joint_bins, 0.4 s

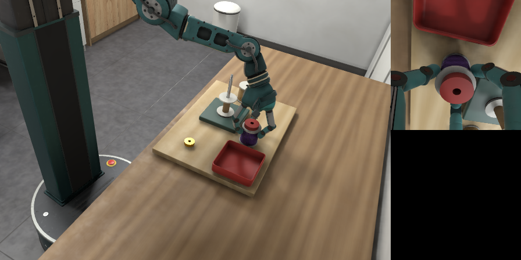R joints -22 35 44 -28 -48 -134, 591 170 873, 0 0 -100, -98 18 0, 51, tips 0 -35 152, 29 17 153, -28 16 153. Torso joints 810. Base. Camera 845 -594 1520, -38 65 -65, 82 57 9

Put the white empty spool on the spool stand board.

128 125 139 131 121 123 152 128 113 129 141 136 128 114 136 128 128 128 128 128
